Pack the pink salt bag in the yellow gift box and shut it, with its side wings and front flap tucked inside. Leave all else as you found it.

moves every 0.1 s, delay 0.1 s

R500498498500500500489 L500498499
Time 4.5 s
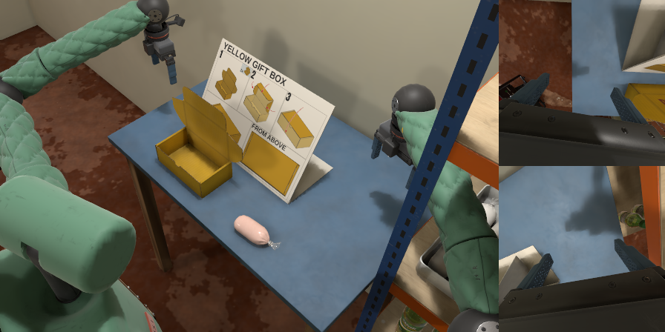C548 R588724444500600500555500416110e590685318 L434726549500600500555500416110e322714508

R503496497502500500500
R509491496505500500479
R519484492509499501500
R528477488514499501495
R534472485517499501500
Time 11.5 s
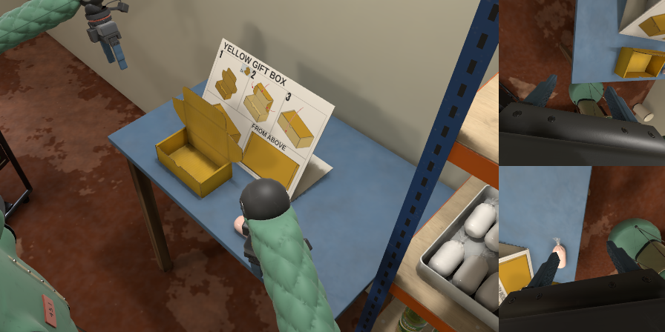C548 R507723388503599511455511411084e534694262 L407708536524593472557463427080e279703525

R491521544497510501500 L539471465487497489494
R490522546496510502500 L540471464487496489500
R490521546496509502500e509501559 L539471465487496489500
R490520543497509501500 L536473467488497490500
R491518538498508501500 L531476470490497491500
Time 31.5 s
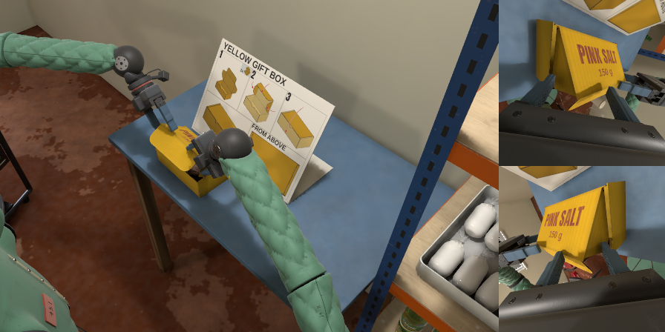C548 R464732462457577546552563443065e538728328 L443732490543577454553437443107e294689529

R502495497487500487500 L516507511514500513500
R501494496487500488500 L520511512513500512503
R501494496488500489500 L521515513512500511500
R500496497492500493500 L517514511509500508500
R500497498 L512511508506499505500
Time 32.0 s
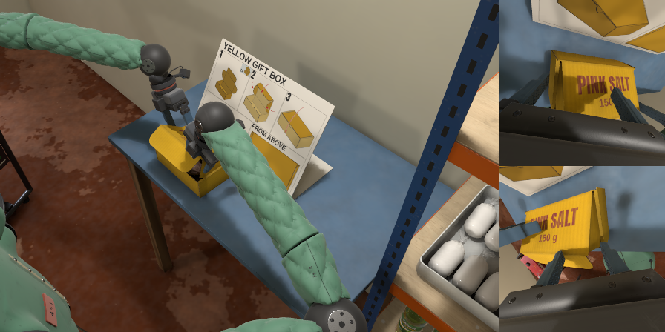C548 R465730461474592528563538432065e537710338 L453739497525593473563463432110e316671530

L505504503503499502500
L501500499
hold
hold
L498500499
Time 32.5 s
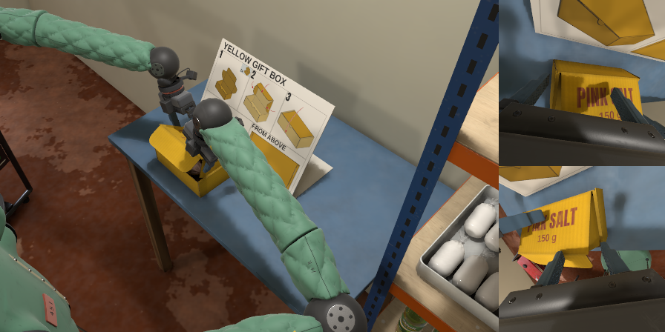C548 R465730461474593528563538432065e537710338 L455741498524594475564466431110e318669530

R500499499500500500508 L497501498
R499497499 L497502497
R498496498500500499532 L498501498
R493497495502500496500 L499500498
R487500491504500494516
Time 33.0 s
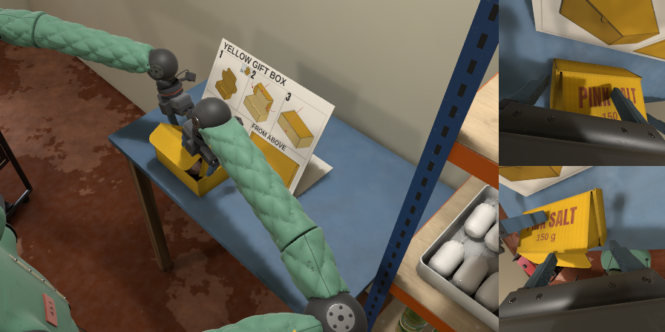C548 R464729461477593529564537432102e537709339 L454742497524594475564466432110e317670530

R480505488505500491500
R476510487506500490500
R479512491506500492500
R488513497504500495500
R497511502502500497500
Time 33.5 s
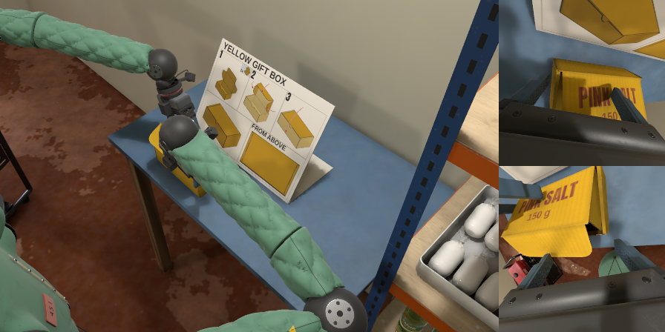C548 R454735457490592538569534435110e536707339 L454742497524594475564465432110e317670530

R503510504e500507502 L499500499
R506508504e501506499
R507506505
R507505506
R507505506
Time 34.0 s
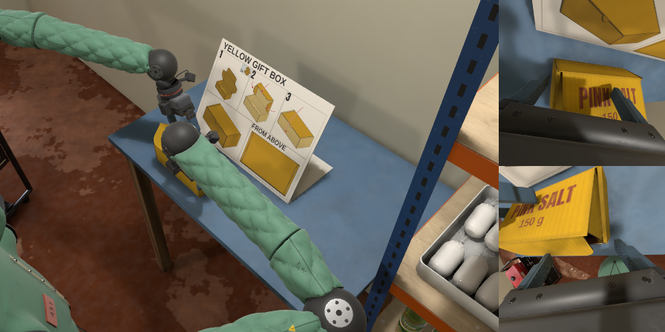C548 R457740460491592538569533436110e536709340 L454743497524594475564465432110e317671530

R507504505 L499500498
R506504504
R503505502 L499501498
R501506500 L498502497
R499508498 L498504497
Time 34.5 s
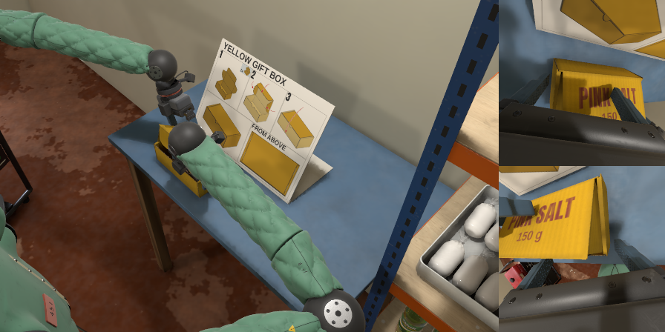C548 R459744462491592538569533436110e536711340 L453743497524594475564465432110e317671531

R497509496 L498504497
R495506494 L498505497
R495502494 L498506497
R496495493 L498506497
R498488491 L498505498
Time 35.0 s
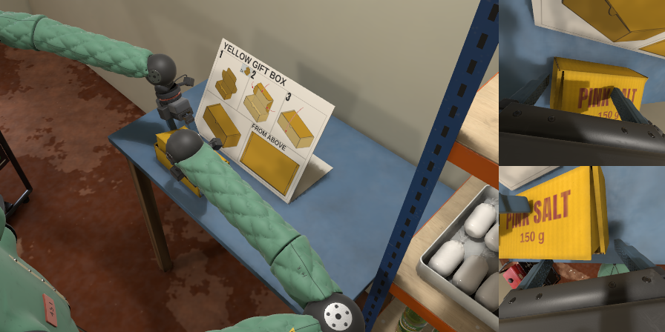C548 R457746460491592538569533436110e536713339 L452746496524594475564465432110e317672531

R501484489 L499505499
R502483488 L499506499
R503483487 L499506499e507504503
R504484487 L499505499e507504503
R504487489 L500504499e507502502
